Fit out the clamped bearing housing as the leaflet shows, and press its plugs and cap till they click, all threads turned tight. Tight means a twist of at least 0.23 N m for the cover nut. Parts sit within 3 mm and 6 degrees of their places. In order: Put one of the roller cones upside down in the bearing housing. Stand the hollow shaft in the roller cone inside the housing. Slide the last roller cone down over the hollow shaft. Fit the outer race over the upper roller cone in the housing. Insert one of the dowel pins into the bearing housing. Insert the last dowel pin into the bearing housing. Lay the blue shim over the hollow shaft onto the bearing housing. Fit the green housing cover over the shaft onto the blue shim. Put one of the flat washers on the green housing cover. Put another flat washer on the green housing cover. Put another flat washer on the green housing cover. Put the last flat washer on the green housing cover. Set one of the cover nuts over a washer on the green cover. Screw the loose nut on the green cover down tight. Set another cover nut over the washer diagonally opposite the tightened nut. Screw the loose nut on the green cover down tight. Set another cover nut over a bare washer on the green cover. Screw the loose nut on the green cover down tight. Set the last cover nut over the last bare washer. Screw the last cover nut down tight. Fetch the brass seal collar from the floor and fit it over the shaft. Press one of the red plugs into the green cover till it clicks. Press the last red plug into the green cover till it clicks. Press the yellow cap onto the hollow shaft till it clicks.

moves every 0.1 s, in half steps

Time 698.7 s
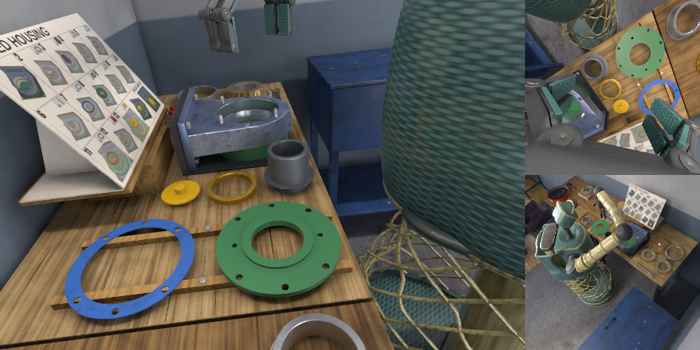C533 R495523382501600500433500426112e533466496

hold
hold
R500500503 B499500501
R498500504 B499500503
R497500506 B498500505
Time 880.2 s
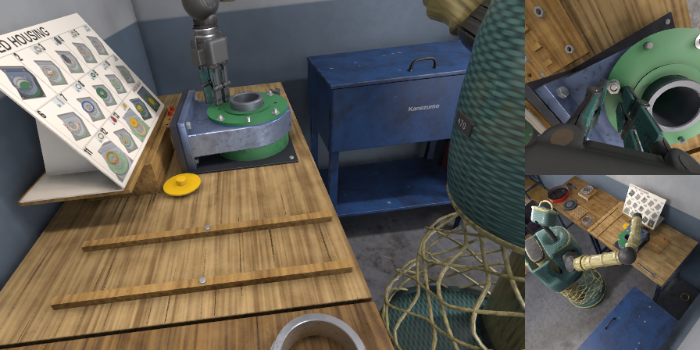C533 R465570461500600500577500436026e559478528

R539498554e551516540
R497498527
R457500477
R440502438
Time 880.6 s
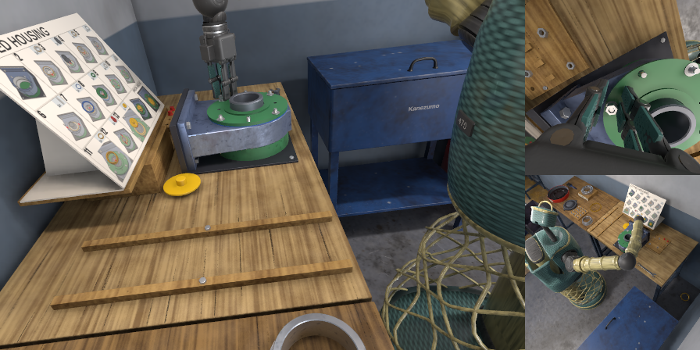C533 R468569467500600499577499436026e561479531

R461500443501502501500e452488460
R503500473e493496493
R543498523e540506531
R558496558e567514552
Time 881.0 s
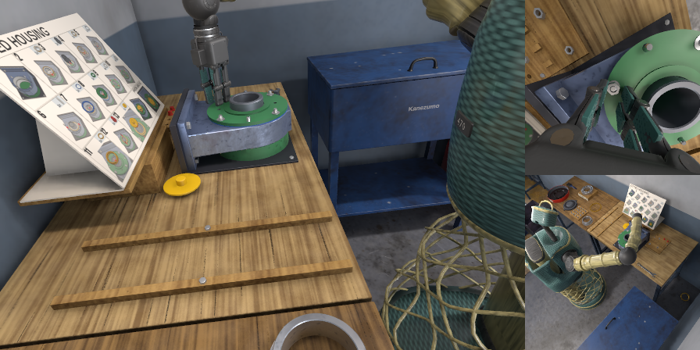C533 R465570461500600500576500436025e559478529

R537498553e549514539
R499498525e508506509
R457498477e460492471
R440502438e432484446
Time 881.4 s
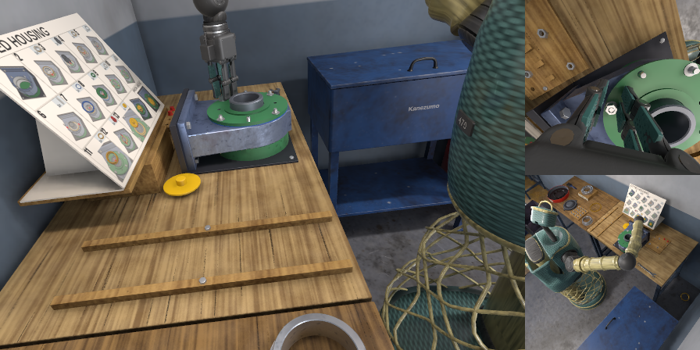C533 R467569466501600499577499436026e562479531

R460500442e451486458
R503502473e492494491
R544500522e538504530
R560498559e567514552
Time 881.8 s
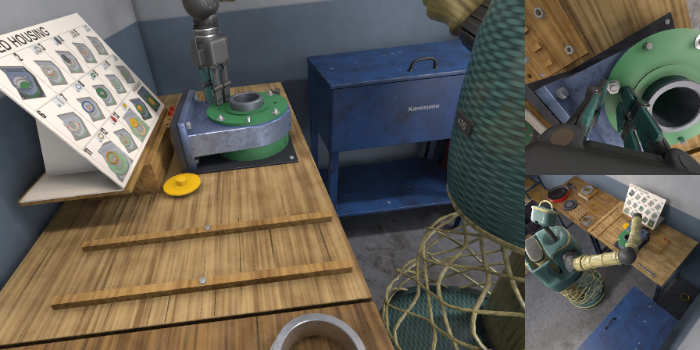C533 R465570461500600500576500436026e559478529

R539498554e549514539
R497496527e509508510
R457498477e460494471
R440502438e432486446
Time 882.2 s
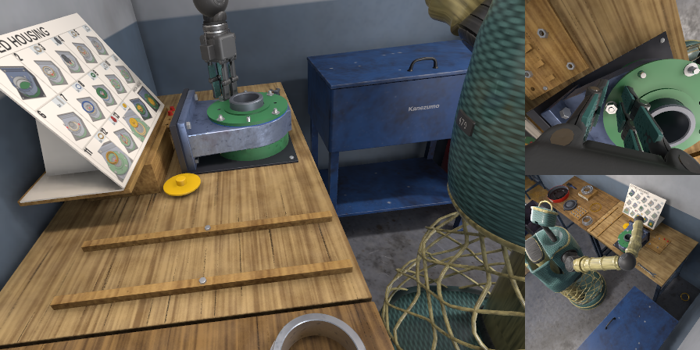C533 R467569466501600499577499436026e562479531

R460500442
R501500472
R544500522
R560498559e568514554
